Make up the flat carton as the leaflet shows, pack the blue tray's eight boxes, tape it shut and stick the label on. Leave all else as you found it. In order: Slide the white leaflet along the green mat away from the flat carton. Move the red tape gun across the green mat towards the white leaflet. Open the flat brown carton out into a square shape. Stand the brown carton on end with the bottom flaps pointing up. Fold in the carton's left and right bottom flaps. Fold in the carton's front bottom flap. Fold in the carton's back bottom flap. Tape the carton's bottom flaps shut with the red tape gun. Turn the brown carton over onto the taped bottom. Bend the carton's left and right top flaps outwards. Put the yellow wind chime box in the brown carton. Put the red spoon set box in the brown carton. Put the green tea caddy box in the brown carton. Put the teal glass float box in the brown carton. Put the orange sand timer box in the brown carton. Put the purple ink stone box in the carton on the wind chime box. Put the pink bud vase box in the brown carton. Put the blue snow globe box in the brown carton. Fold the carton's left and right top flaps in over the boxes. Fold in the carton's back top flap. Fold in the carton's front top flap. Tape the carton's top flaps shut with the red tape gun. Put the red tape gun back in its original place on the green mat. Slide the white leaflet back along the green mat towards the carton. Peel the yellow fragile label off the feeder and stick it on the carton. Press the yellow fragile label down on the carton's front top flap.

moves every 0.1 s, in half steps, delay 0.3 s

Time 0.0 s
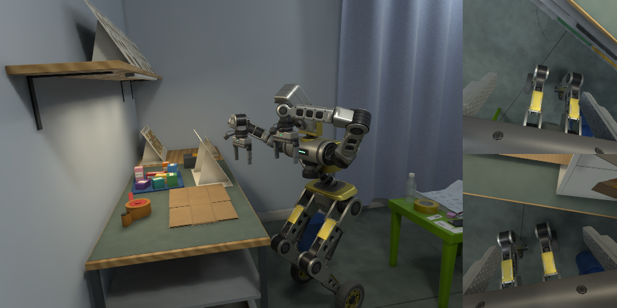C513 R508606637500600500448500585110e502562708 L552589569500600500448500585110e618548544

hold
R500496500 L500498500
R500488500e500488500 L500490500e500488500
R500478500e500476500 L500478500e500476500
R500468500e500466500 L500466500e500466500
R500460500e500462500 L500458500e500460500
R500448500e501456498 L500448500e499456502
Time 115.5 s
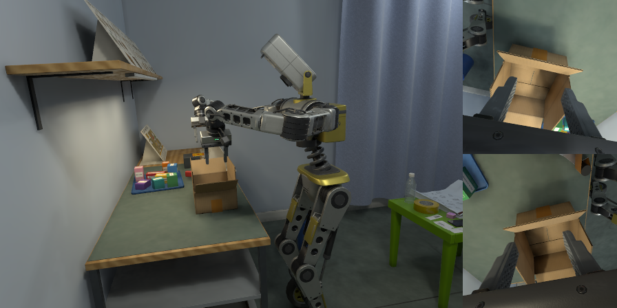C513 R458578649507594467598500519060e511555701 L479578539493594534402500481060e545539486

E444496
hold
hold
hold
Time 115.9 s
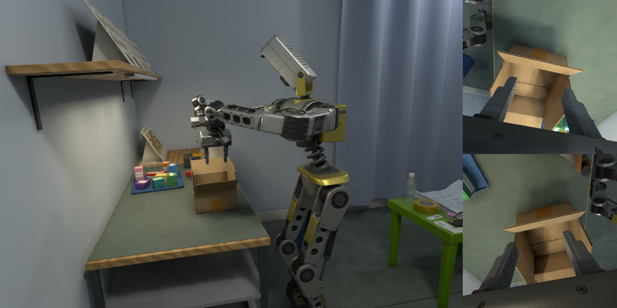C513 R458578649507594467598500519060e511555701 L479578539493594534402500481060e545539486

hold
hold
hold
L514498495493538507508
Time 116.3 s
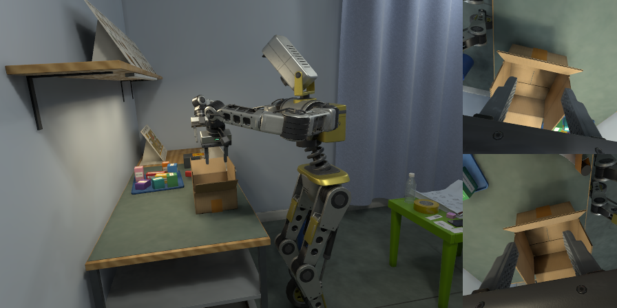C513 R458578649507594467598500519060e511555701 L479578539493594534402500481060e545539486

L529498489486574515516
L535498487483590517500
L534500486483590517509
L532500487484590516500
L534498486484590516508e510494493
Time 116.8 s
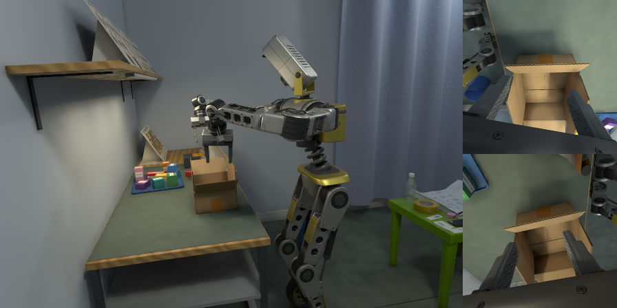C513 R458578649507594467598500519060e511555701 L484578537499596528403492523076e545539485

L532498487484592516500e513492491
L532498487486592518508e516490491
L532500487484590516500
L530496486483590517509
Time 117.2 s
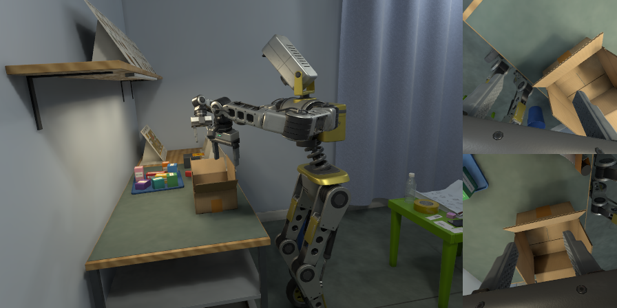C513 R458578649507594467598500520060e511554702 L491577534501599516440488579093e547538484

L528494487484590519500
L529498489487590516500
L529498492500590514500
L531498495514590510500
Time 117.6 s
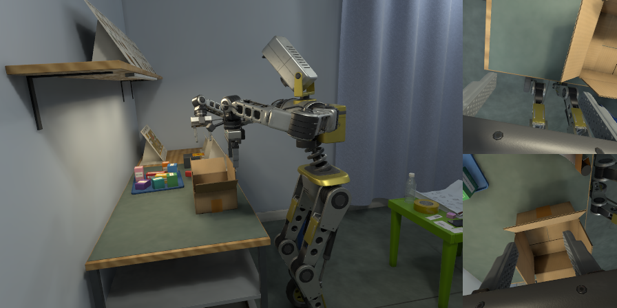C513 R458578649507594467598500519060e511556701 L497577531495600505503496600110e552538481

L535496497522590507500e554510476
L535496497523590505500e546508482
L535496497522590507500e538506488
L535496497522592507500
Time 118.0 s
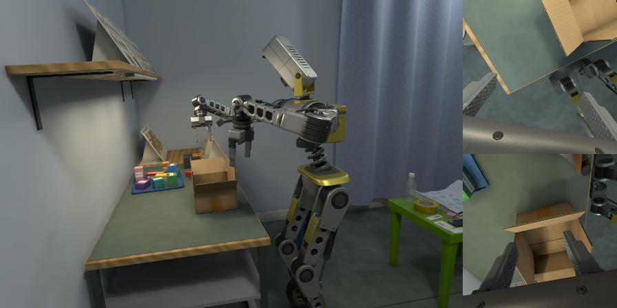C513 R458578649507594466598500519060e511555701 L504576530492598516564493577110e562540476

L537496496522592507500
L538496495523590505500
L540496494522590507500
L539494492522592507500
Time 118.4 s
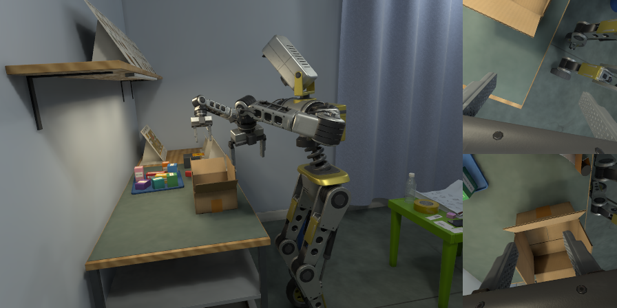C513 R458578649507594467598500519060e511555702 L512576530505594534597488519110e568542474

L540496491522592507500
L537496491522584507500e488500504
L524498493514554502500e496496501
Le494498502
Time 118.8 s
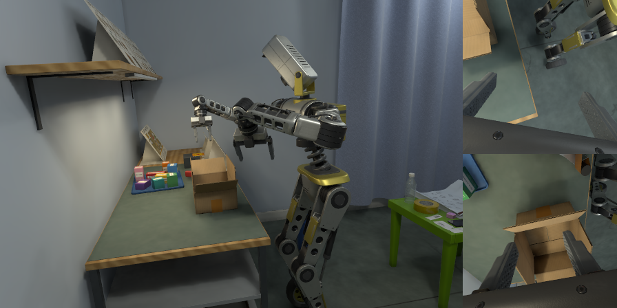C513 R458578649507594467598500519060e511555702 L520575528525589539588495453110e568545475

hold
hold
hold
B500500503
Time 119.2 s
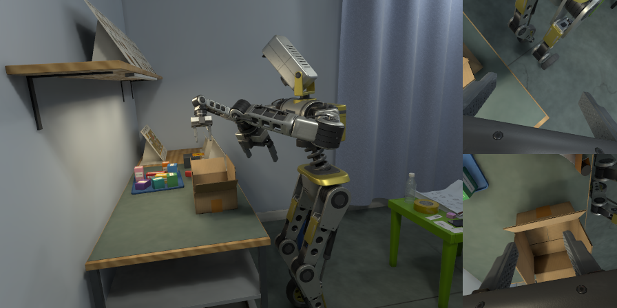C513 R457578649507594467598500519060e511555701 L523574527534586537575500434110e567544475

B500500509
B500500517
B500500524
R499500498 B500500530
L502500499 B500500536
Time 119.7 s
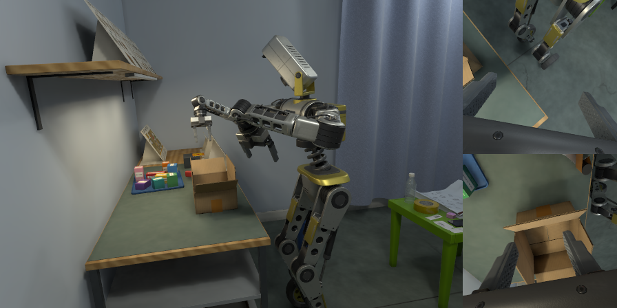C513 R457578647507594467598500521060e508555699 L524574526533587538576500435110e570544474

B500500543
B500500549
R501500497 B500500555
B500500560
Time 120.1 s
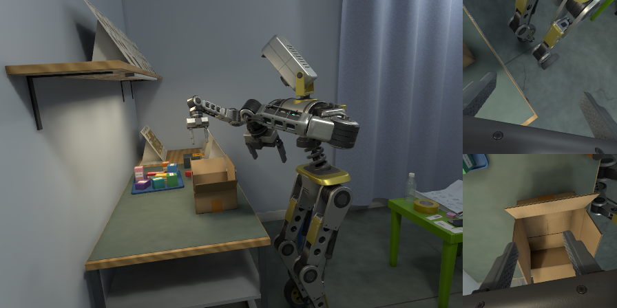C513 R453578634511594467595500530060e498555690 L532574520529587541582500443110e584544473

B500500565
B500500569
B500500573
L502500499 B500500576
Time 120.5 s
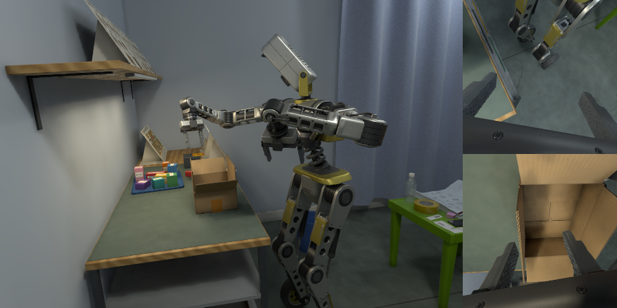C513 R450578610516594470589500546060e485555673 L547574512522587545590500457110e607544474

B500500579
B500500582
B500500584
R500500498 B500500586
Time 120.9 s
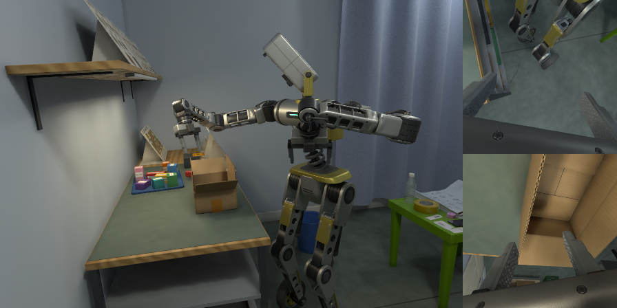C513 R452578579522594474577500564060e472555647 L568574504511587549598500478110e636544481

B500500586
B500500587
B500500586
B500500586
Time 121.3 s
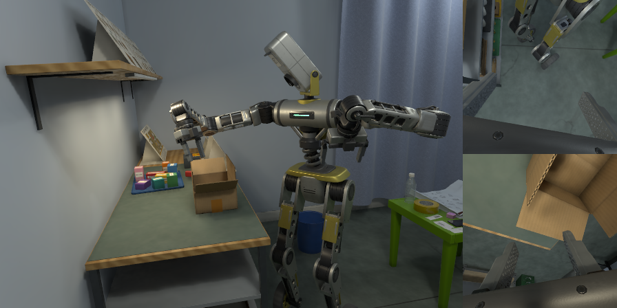C513 R462578545528594480558500581060e465555616 L593574502499587550600500503110e665544496

B500500584
B500500582
B500500580
B500500577
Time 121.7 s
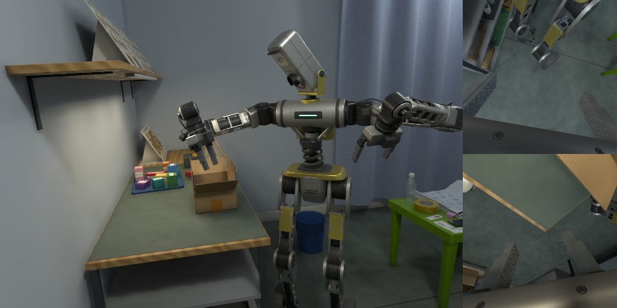C513 R481578515532594488536500593060e466555584 L619574506486587548596500528110e690544518

B500500573
R499500502 B500500569
B500500565
B500500560
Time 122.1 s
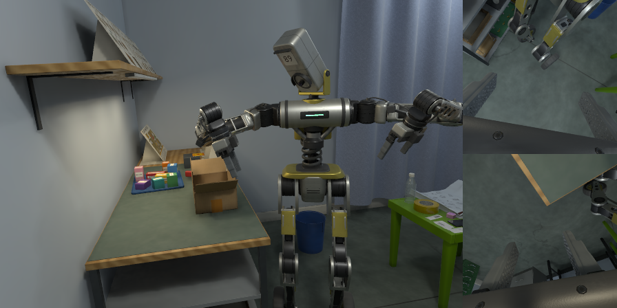C513 R505578492534594496513500599060e473555556 L641574515475587544587500550110e706544543

B500500554
L499500499 B500500549
B500500543
R498500501 B500500537
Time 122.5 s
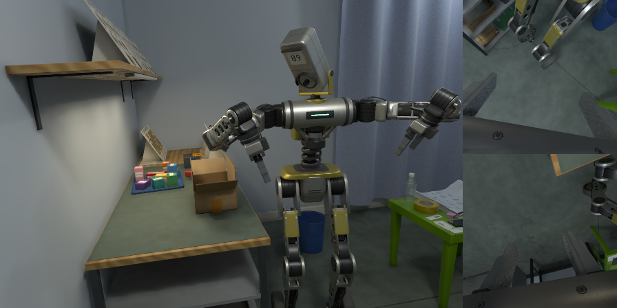C513 R527578478534594502494500600060e484555536 L657574526468587538576500565110e715544565

B500500530
B500500524
B500500517
R497500500 L499500498 B500500510
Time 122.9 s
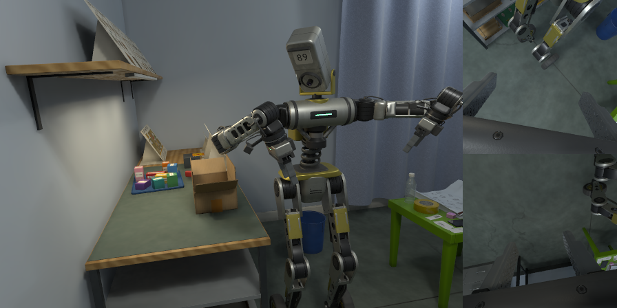C513 R543578471533594506482500598060e492555524 L665574535463587534567500574110e719544579

B499500504
B493500500
B483500499
B472500500
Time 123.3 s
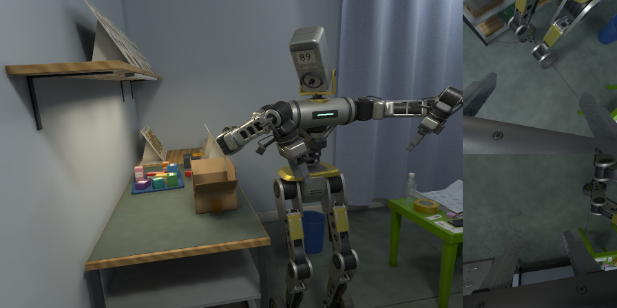C513 R548578469533594508478500597060e494555521 L668574538462587532564500577110e719544584

B462500500
B454500500
B446500500
B440500500
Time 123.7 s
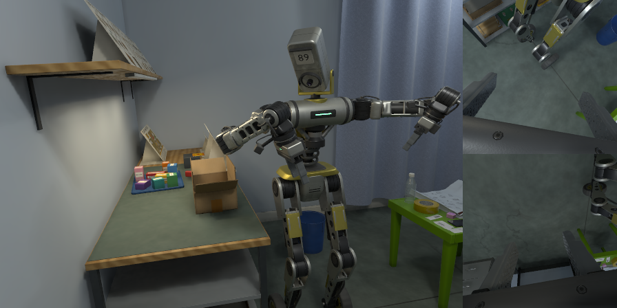C513 R546578477533594508478500598060e492555531 L666574546462587533564499577110e717544594

B435500500
B432500500
B431500500
B432500500
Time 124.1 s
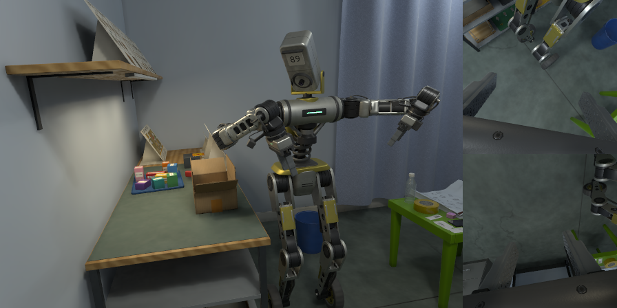C513 R541578500533594508478500598060e487555556 L662574569462587533564500577110e712544618

B434500500
B437500500
B443500500
B450500500
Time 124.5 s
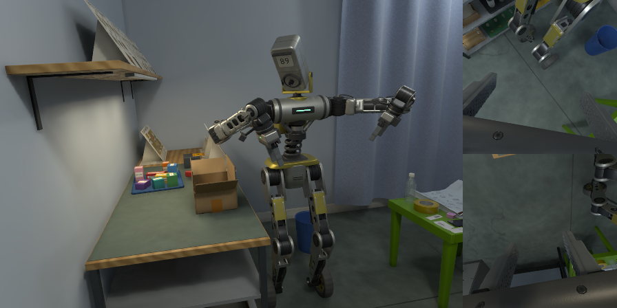C513 R535578529533594508478500598060e481555584 L656574598462587532564500577110e706544647

B458500500
B467500500
B477500500
B488500500
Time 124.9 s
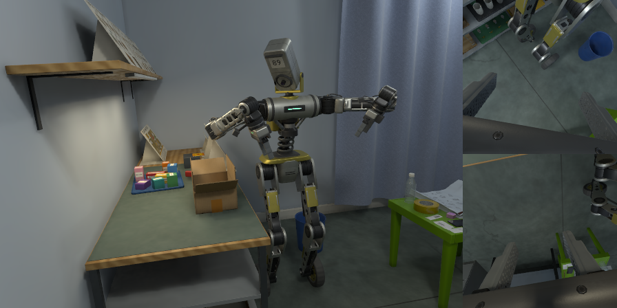C513 R531578552533594507478500598060e477555606 L651574621462587532564500577110e702544668

B497500496
B501500484
B501500467
R497500502 L497498500500502500500 B500500451
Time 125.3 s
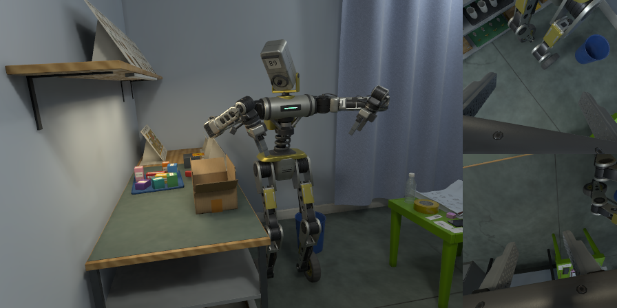C513 R529578561533594507478500598060e475555613 L649574630462587532564500577110e700544674

B499500439
R497500500 L497500500 B499500433
B499500433
B500500438
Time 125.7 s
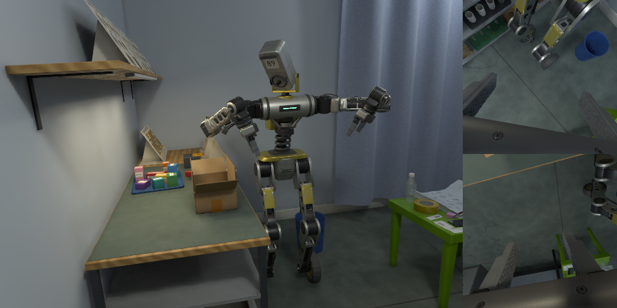C513 R515578566534594504489500599060e465555626 L641574621466587537573500569110e696544657

B500500449
B500500463
B500500481
R503500500 L503500500
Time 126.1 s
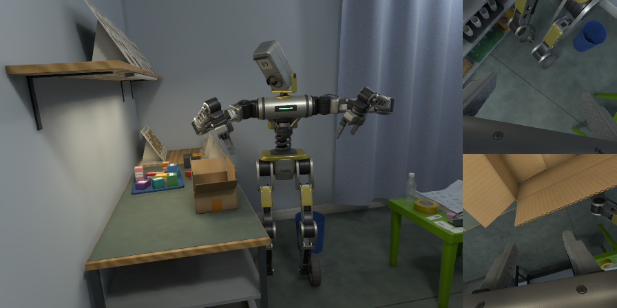C513 R491578579534594497508500600060e454555646 L626574609474587543585500553110e687544635

R504500498 L503500500
hold
hold
hold
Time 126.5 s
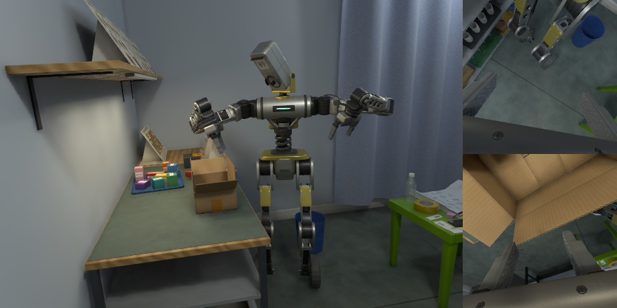C513 R485578583534594496513500599060e453555650 L622574606476587544587500549110e686544631

hold
R495500506500494500500
R469504536500466500500e482484524
R439510570499438502503e466468550
R425512586499422502500e465466559
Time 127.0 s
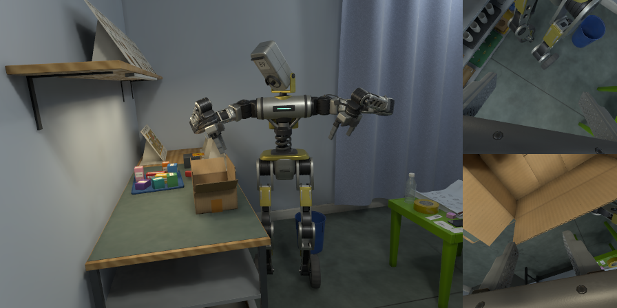C513 R486578583534594496512500599060e453555650 L622574606476587544587500549110e686544631

R423512590499418502500e470472558
R422510587499418502500e475472558
R419510587499418502503
R419512587500418500500e482484559
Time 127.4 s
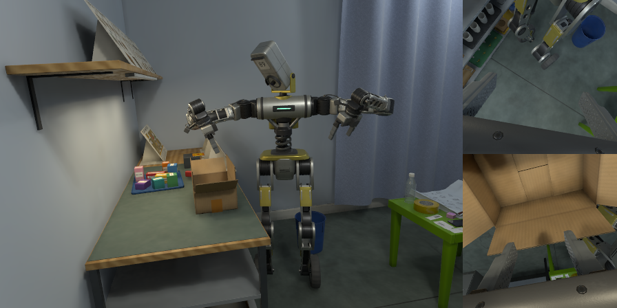C513 R473580597531594510468500595063e446549661 L622574607476587544587500549110e686544631

R420516586500418503500e484482560
R420518583500418503500e484480563
R421522581499418502500e491486567
R421528578500418500500
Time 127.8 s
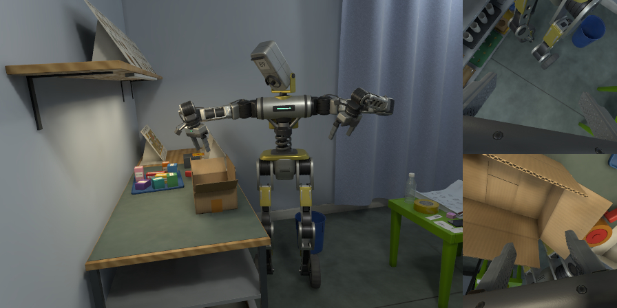C513 R456583615520595525420501560066e442545674 L622574606476587544587500549110e686544631

R422532577500418500500
R424538574498418499500
R427542573498418499500
R428546571500418500500
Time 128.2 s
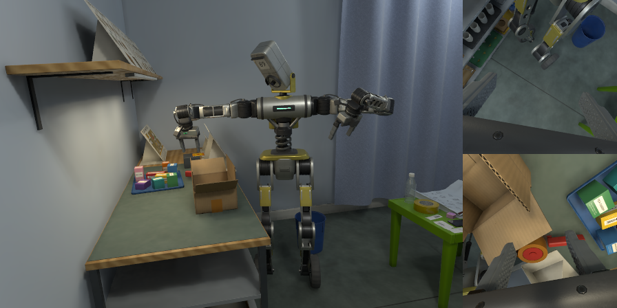C513 R439588632502595531400500505066e440543689 L622574606476587544587500549110e686544631

R428548569498418499500
R428550569498418499500e520490579
R428550569498418499500
R429550567498418499500
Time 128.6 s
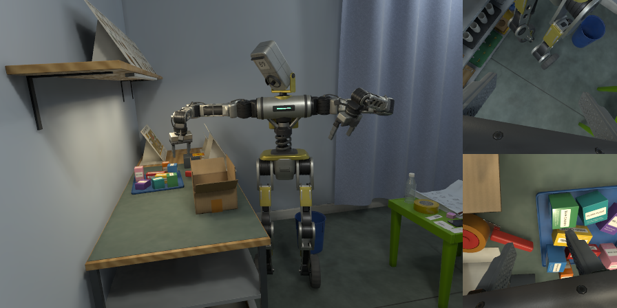C513 R423597648485595526415501448066e442540707 L622574606476587544587500549110e686544631

R431550568498418499500
R432550567498418499500
R436546560498424499500
R460528538499452502500
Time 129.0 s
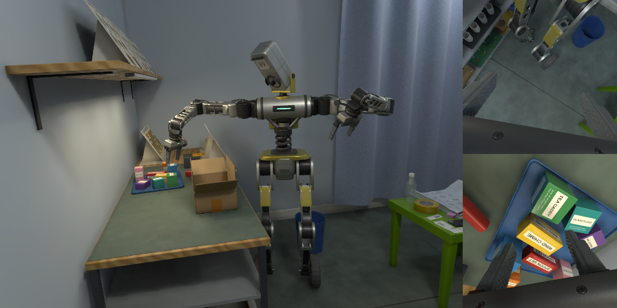C513 R407608662475596512458501409066e447537722 L622574606476587544587500549110e686544631

R485510514499480502500
hold
hold
hold
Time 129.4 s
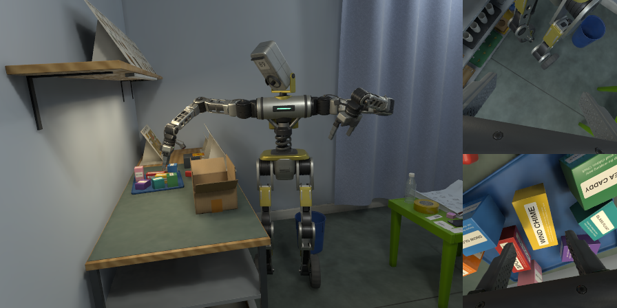C513 R397616672472596500501500400066e450535727 L622574606476587544587500549110e686544631

hold
R501498498
R501498496
hold
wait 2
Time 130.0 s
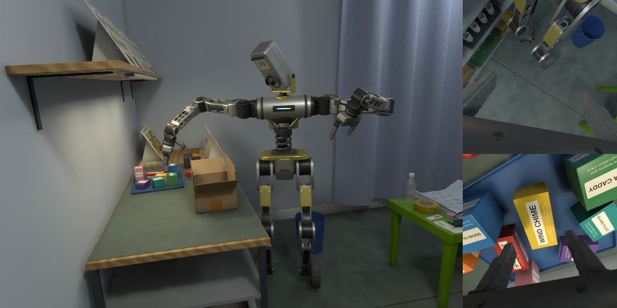C513 R397616672472596499502500400066e450535727 L622574606476587544587500549110e686544631

R504532501e495512494
R507560500
R506564499
R503554500
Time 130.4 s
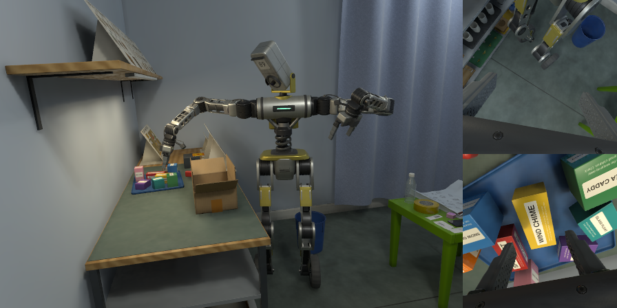C513 R397616672472596499501500400066e450536727 L622574606476587544587500549110e686544631

R503546500
R502538501
R500522500
hold
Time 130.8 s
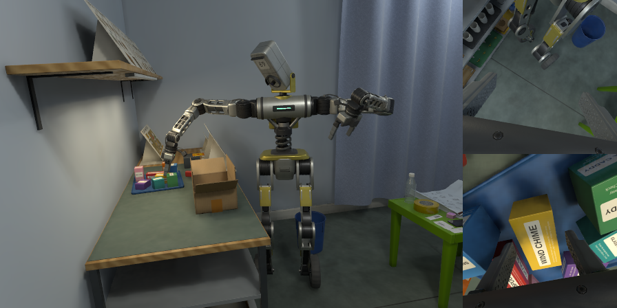C513 R398629672472596499501500400066e447538722 L622574606476587544587500549110e686544631

hold
R500498500500500500480
hold
hold
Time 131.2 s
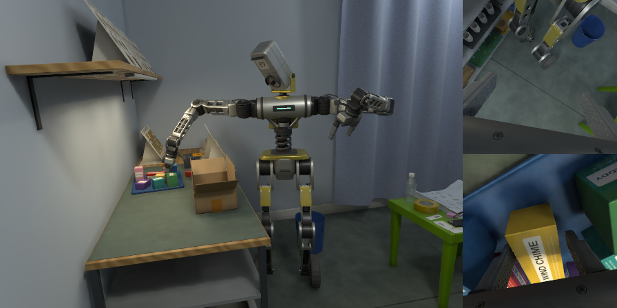C513 R398633672472596499501500400066e447538720 L622574606476587544587500549110e686544631

R500500500500500500495
R500492500
R500454500
R500412500e522490541
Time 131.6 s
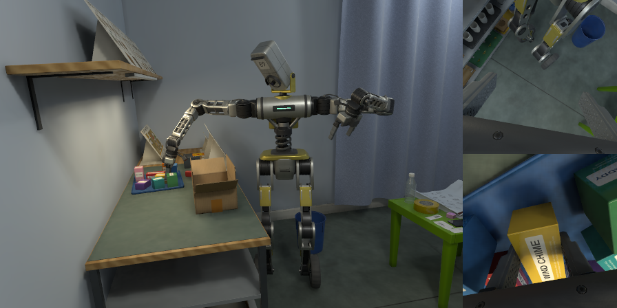C513 R398633672472596499501500400049e447538721 L622574606476587544587500549110e686544631

R503390500
R507392493
R523408472
R539424449500498500500
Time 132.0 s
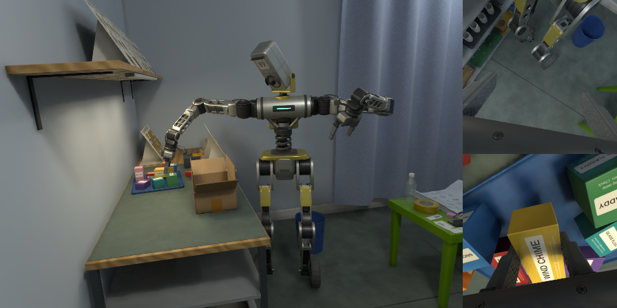C513 R398618672472596499501500400049e450536727 L622574606476587544587500549110e686544631

R551434433500496500500
R557440428500496500500e485508477
R558442426500496500500e481512469
R560442425500496500500e476512455
